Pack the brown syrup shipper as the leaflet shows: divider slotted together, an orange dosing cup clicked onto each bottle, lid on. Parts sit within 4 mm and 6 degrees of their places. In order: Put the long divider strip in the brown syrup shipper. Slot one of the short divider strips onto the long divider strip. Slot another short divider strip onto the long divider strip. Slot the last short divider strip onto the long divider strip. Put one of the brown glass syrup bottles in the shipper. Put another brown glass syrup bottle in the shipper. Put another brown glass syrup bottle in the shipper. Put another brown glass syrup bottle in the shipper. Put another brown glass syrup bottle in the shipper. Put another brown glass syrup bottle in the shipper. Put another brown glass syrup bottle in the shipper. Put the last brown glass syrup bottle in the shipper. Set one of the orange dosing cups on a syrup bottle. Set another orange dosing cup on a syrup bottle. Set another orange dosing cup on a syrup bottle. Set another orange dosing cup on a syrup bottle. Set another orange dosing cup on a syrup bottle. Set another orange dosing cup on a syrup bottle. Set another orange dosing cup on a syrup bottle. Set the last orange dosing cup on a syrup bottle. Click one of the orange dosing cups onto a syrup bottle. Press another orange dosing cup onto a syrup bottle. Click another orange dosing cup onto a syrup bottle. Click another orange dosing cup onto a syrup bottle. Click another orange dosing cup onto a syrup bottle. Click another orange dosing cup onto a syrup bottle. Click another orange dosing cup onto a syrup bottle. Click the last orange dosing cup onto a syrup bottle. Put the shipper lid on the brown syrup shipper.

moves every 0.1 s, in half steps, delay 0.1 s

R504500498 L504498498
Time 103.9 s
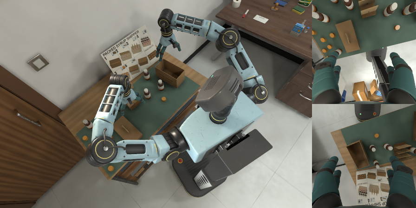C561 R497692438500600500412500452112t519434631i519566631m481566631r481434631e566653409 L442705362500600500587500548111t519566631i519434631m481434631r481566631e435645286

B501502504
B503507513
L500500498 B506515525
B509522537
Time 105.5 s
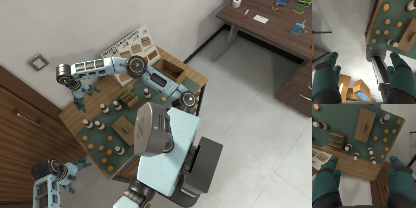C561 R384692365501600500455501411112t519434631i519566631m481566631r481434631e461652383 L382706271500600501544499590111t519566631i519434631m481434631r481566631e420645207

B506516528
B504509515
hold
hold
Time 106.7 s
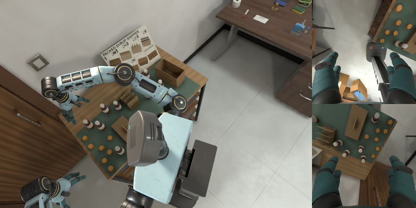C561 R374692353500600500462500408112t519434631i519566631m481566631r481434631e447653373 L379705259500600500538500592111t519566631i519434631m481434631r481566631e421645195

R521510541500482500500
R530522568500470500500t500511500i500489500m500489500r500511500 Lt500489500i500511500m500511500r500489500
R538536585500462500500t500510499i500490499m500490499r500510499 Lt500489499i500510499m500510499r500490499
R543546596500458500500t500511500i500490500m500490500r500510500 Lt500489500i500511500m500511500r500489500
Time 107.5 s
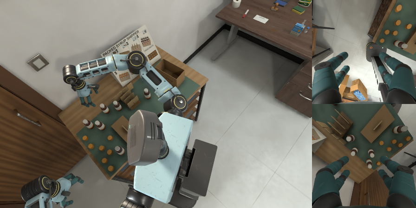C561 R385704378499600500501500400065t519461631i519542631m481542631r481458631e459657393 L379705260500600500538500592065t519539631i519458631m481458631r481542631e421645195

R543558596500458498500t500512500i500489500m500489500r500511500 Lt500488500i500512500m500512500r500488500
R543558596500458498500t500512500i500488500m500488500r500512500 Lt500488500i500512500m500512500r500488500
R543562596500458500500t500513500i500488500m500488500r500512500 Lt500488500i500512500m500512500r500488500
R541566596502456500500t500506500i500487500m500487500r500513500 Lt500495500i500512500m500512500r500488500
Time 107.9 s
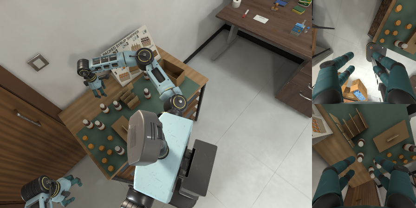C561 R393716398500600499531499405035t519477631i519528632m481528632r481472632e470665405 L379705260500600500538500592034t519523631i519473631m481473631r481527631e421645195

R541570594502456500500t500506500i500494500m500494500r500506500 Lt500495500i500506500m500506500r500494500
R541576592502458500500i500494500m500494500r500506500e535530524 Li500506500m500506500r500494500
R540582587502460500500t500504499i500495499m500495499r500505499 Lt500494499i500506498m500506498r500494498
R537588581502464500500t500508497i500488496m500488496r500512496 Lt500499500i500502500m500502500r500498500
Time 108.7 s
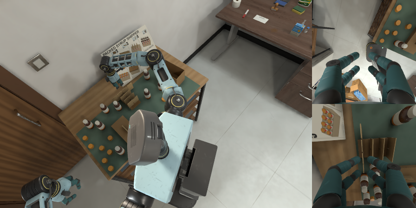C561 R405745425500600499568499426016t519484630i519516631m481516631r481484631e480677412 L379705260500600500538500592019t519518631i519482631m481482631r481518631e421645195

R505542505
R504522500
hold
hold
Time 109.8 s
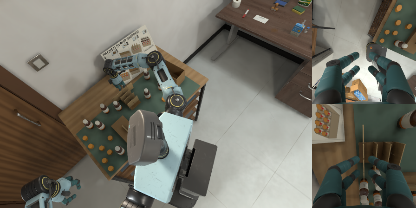C561 R406752427499600500570500429018t519483631i519517631m481517631r481483631e480680412 L379705259500600500538500592019t519518631i519482631m481482631r481518631e421645195

hold
R500518498500500498500
R498538496
R497552496
R498552498t500505500i500494500m500494500r500506500
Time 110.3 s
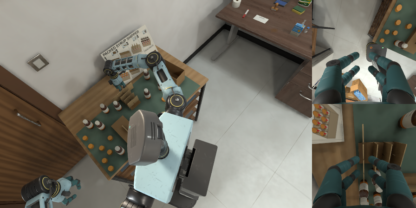C561 R406755426500600500570500429018t519483631i519517631m481517631r481483631e479681412 L380705259500600500538500592019t519518631i519482631m481482631r481518631e421645195

R502542498
R502528498
R502514498t500505500i500494500m500494500r500506500
Rt500505500i500494500m500494500r500506500
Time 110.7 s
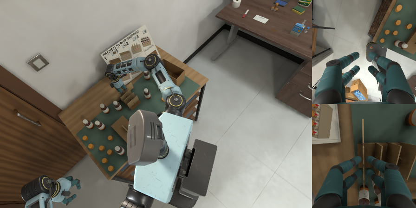C561 R405763426501600500570500429009t519487631i519512631m481512631r481488631e477685411 L379705259500600500538500592019t519518631i519482631m481482631r481518631e421645195

Rt500505500i500494500m500494500r500506500
R502500498t500505500i500495500m500495500r500505500
Rt500502499i500495498m500495498r500505498
Rt500507497i500488494m500488494r500512494
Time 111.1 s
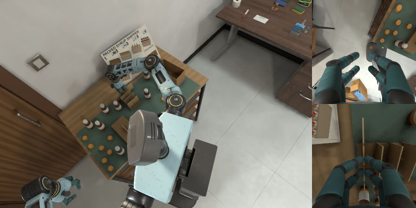C561 R405764426500600500570500429000t519492632i519508632m481508632r481492632e477685411 L379705259500600500538500592019t519518631i519482631m481482631r481518631e421645195

Rt500511494i500481489m500481489r500519489
R502496498t500512494i500481489m500480489r500520489
R502478498m500481489
R504456498
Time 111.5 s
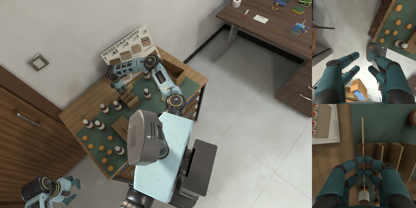C561 R405763426500600500570500429000t519493631i519506631m481507631r481493631e477685411 L379705259500600500538500592019t519518631i519482631m481482631r481518631e421645195

R510432503500504500500
R523416507500508500500
R546412518500516500500e553466512
R571416527500524500500e571472517
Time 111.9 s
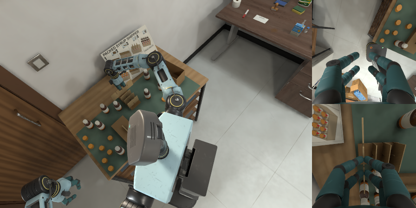C561 R407751427500600500568500427000t519493631i519506631m481507631r481493631e480681412 L379705259500600500538500592019t519518631i519482631m481482631r481518631e421645195

R592430535498532500500e587486516
R606444539498536500500e595498513
R614458542498538498500
R616466542498540498500
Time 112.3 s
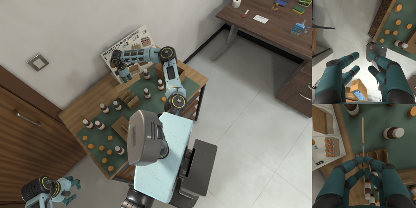C561 R424739433499600500552501415000t519493631i519506631m481507631r481493631e496678415 L380705259500600500538500592019t519518631i519482631m481482631r481518631e421645195

R616472542500540498500
R616476542500542498500
R618480542500542498500
R620482545498542498500
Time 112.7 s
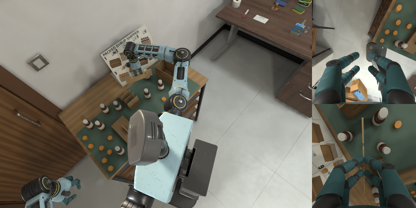C561 R444734441499600501529501404000t519493631i519506631m481507631r481493631e515682414 L380705260500600500538500592019t519518631i519482631m481482631r481518631e421645195

R620486545498542498500
R620488545500542498500
R620488545500542498500
R620490543500542498500e552534472
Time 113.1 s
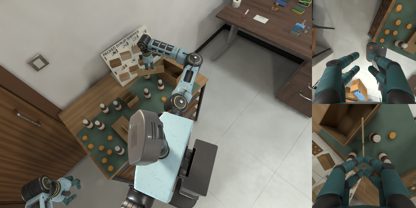C561 R465732449499600500504500400000t519493631i519506631m481507631r481493631e529689410 L380705260500600500538500592019t519518631i519482631m481482631r481518631e421645195

R618492542500540498500e544534473
R614496540500540498500e539522475
R602500537500536498500e533510478
R587506531500530496500e528496481
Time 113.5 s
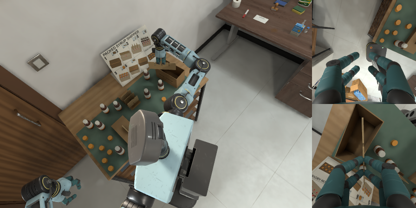C561 R486731457499600500479500402000t519493631i519506631m481507631r481493631e538694405 L380705260500600500538500592019t519518631i519482631m481482631r481518631e421645195

R560510521500520498500e520490488
R539512513500514498500
R520508504
hold
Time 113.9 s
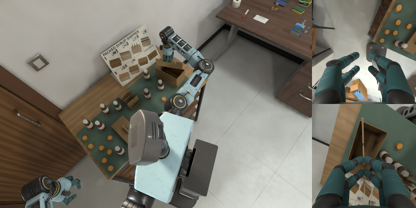C561 R496733461500600499467499406000t519493631i519506631m481507631r481493631e542694402 L380705260500600500538500592019t519518631i519482631m481482631r481518631e421645195

hold
hold
R500516496
R501534494502500498500
R501556494502496498500
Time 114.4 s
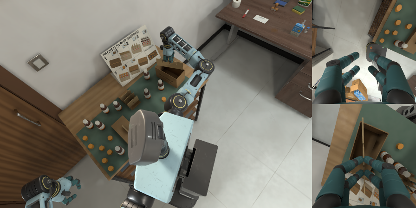C561 R497734461500600500467500406000t519493631i519506631m481507631r481493631e543694401 L380705260500600500538500592019t519518631i519482631m481482631r481518631e421645195

R502568496502492500500
R502580498500486500500
R502586498500484500500e502508496
R502580498
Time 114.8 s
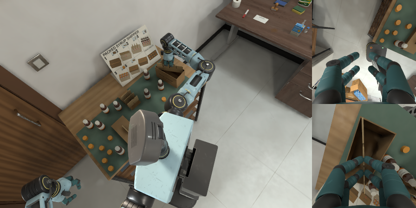C561 R497746460501600500471500404000t519493631i519506631m481507631r481493631e544694400 L380705260500600500538500592019t519518631i519482631m481482631r481518631e421645195

R502566498
R502548498502498502500
R502532496t500508496i500486493m500486493r500515492
R500518496t500503499i500495498m500495498r500505498
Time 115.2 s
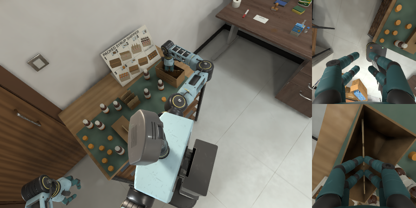C561 R497759461501600500476500403000t519493631i519506631m481507631r481493631e543695401 L380705260500600500538500592019t519518631i519482631m481482631r481518631e421645195

Rt500499500i500501500m500501500r500499500
Rt500497500i500503500m500503500r500497500
Rt500495500i500504500m500504500r500495500
hold
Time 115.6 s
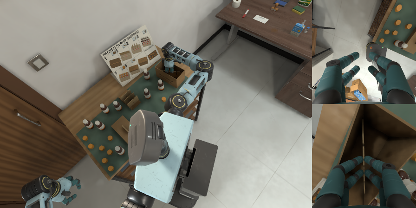C561 R497762460501600501476501403001t519491631i519508631m481509632r481491632e543695401 L380705260500600500538500592019t519518631i519482631m481482631r481518631e421645195

Rt500498500i500504500m500503500r500496500
hold
R502496498r500499500
R502478498
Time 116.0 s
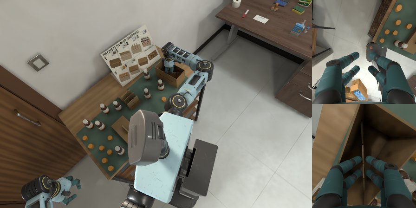C561 R497762460501600501476501403009t519487631i519512631m481512631r481487632e544695401 L380705260500600500538500592019t519518631i519482631m481482631r481518631e421645195

R500456498
R498440496e502502498
R491436493500496500500t500496500i500504499m500505499r500496499
R462442477500486500500
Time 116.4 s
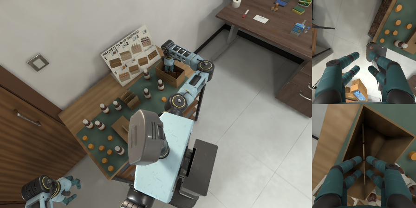C561 R497754460500600501476501403010t519487631i519513631m481513631r481487632e544695400 L380705260500600500538500592019t519518631i519482631m481482631r481518631e421645195

R428452461498474500500i500504500m500504500
R400468448498464500500
R386480440498460500500
R383490437500458500500
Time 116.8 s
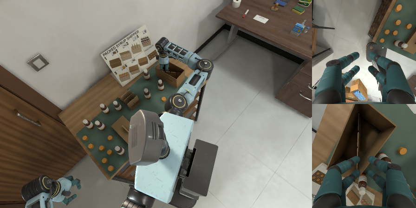C561 R486747455501600501489501401017t519483631i519517631m481517631r481483631e541693403 L380705260500600500538500592019t519518631i519482631m481482631r481518631e421645195

R381494435500458500500
R381498435498458502500
R381500435498458502500
R381504435498458502500
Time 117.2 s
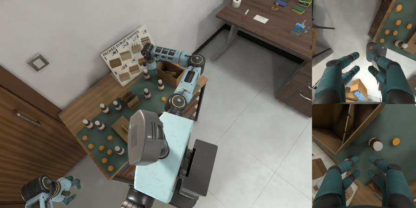C561 R464745444501600501515501401018t519483631i519517631m481517631r481483631e531689409 L380705260500600500538500592019t519518631i519482631m481482631r481518631e421645195

R381504437500458502500
R381506437500458502500e403474521
R381508437500458502500e395470516
R381510437500458502500
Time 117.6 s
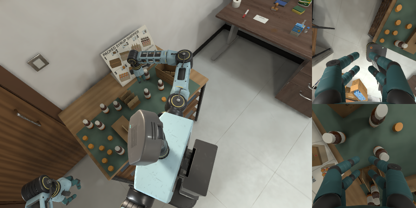C561 R442746434501600500541500409018t519483631i519517631m481517631r481483631e516685414 L379705260500600500538500592019t519518631i519482631m481482631r481518631e421645195

R384512440500460502500
R396514445500464502500
R413518453500470502500
R440520467500478502500
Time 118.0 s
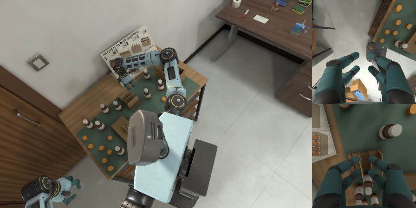C561 R421749423502600500562499422018t519483631i519517631m481517631r481483631e496680415 L379705259500600500538500592019t519518631i519482631m481482631r481518631e421645195

R464520480500486504500
R483512490
hold
R500500498
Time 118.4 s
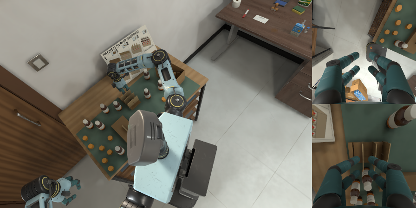C561 R412752419501600500570499429018t519483631i519517631m481517631r481483631e487681414 L379705259500600500538500592019t519518631i519482631m481482631r481518631e421645195

hold
hold
R502518500
R502538502
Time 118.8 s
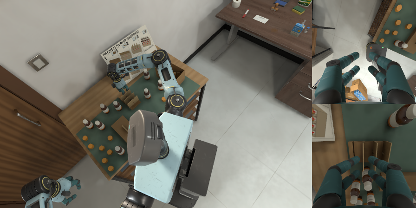C561 R412753419500600500570500429018t519483631i519517631m481517631r481483631e487681414 L379705259500600500538500592019t519518631i519482631m481482631r481518631e421645195

R502550502
R500550500t500505500i500495500m500494500r500504500
R500540500
R502528498i500495500
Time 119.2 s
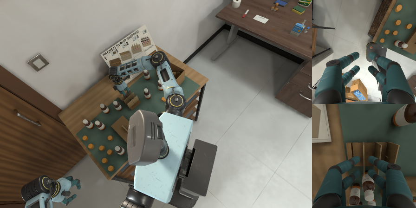C561 R412761419501600500570499429014t519485631i519515631m481515631r481484631e485683414 L379705259500600500538500592019t519518631i519482631m481482631r481518631e421645195

R502514498t500505500i500495500m500494500r500504500
Rt500505500i500495500m500494500r500504500
Ri500495500m500494500r500504500
Rt500505500i500495500m500495500r500504500
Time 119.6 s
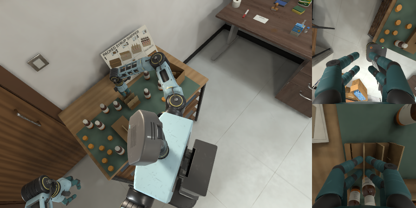C561 R412764419500600500570500429002t519491631i519509631m481508632r481489631e485685414 L379705259500600500538500592019t519518631i519482631m481482631r481518631e421645195

Rt500499500i500495500m500499500r500504501
Rt500500499i500500499m500500499r500504500
Rt500504499i500496498m500494498r500502499
R502496500t500510496i500489495m500487494r500509495
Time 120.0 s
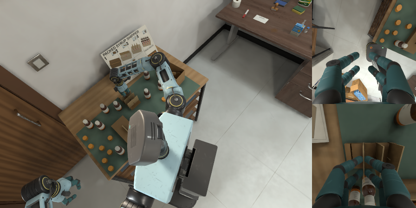C561 R412764419500600500570500429001t519491631i519508632m481508632r481491632e485685414 L379705259500600500538500592019t519518631i519482631m481482631r481518631e421645195

R502478498t500513494i500482491m500480490r500515492
R504454498t500514493i500480489m500479488r500518490e506480501
R514426504500498500500m500479489
R527410511500494500500r500517491
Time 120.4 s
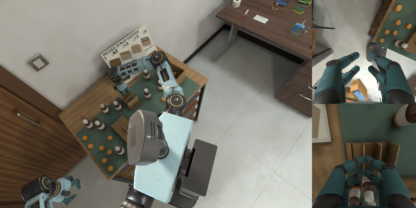C561 R412759419500600500570500429000t519493631i519507631m481506631r481492630e486683414 L379705260500600500538500592019t519518631i519482631m481482631r481518631e421645195

R553408525500490500500m500480489
R578416538500486500500
R599432548500482498500
R610446554500480498500
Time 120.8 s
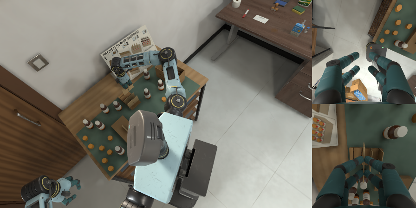C561 R424742425499600501576501435000t519493631i519507631m481506631r481492630e501680416 L379705259500600500538500592019t519518631i519482631m481482631r481518631e421645195

R616458556500478498500
R618466557498478498500
R620474559500476496500
R620478559500476496500
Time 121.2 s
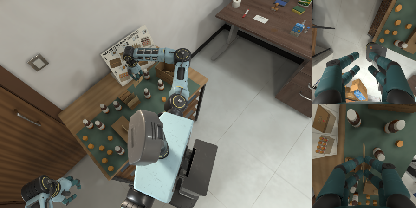C561 R445735436499600500584501446000t519493631i519507631m481506631r481492630e519684414 L380705259500600500538500592019t519518631i519482631m481482631r481518631e421645195

R620482559500478498500
R622484559500478498500
R622486559500478498500e562534469
R622488557500476498500
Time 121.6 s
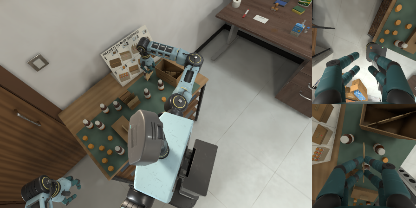C561 R467732446499600500591501458000t519493631i519507631m481506631r481492630e533690408 L380705260500600500538500592019t519518631i519482631m481482631r481518631e421645195

R620490557500476498500
R618494557500478496500
R607498551500480496500
R591504543502484498500e520516484
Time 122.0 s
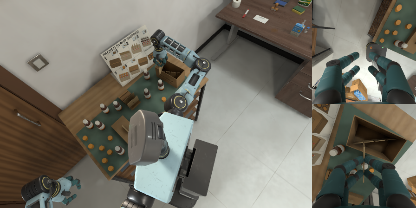C561 R485731455499600500595501470000t519493631i519507631m481506631r481492630e539693404 L380705260500600500538500592019t519518631i519482631m481482631r481518631e421645195

R567510530502488498500e516510488
R544514517e509508493
R521510507500496498500
R510504501
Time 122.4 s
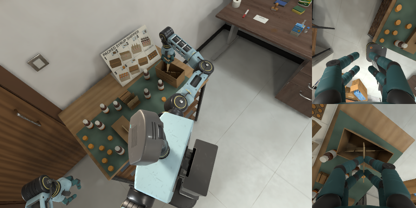C561 R496733461500600500597500477000t519493631i519507631m481506631r481492630e542695402 L380705260500600500538500592019t519518631i519482631m481482631r481518631e421645195

hold
R502498498
hold
R502500496
R502514496500496498500
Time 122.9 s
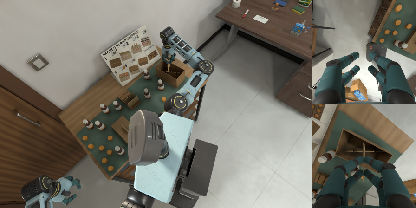C561 R497734461500600500597500477000t519493631i519507631m481506631r481492630e542695402 L380705260500600500538500592019t519518631i519482631m481482631r481518631e421645195

R504532497500494496500
R504548497500494496500
R504558497
R502552496
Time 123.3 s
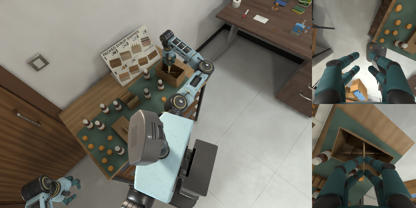C561 R497740461502600500598498480000t519493631i519507631m481506631r481492630e543695401 L380705260500600500538500592019t519518631i519482631m481482631r481518631e421645195

R500544498
R500540498e500508498
R500540498e500508498
R502542496e500510498
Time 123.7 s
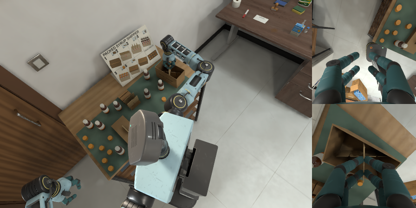C561 R497750461502600500598498480000t519493631i519507631m481506631r481492630e543696401 L380705260500600500538500592019t519518631i519482631m481482631r481518631e421645195

R502542496
R502538498500502500500t500512494m500481490r500518490
R500532498502506500500
R500524498502518500500
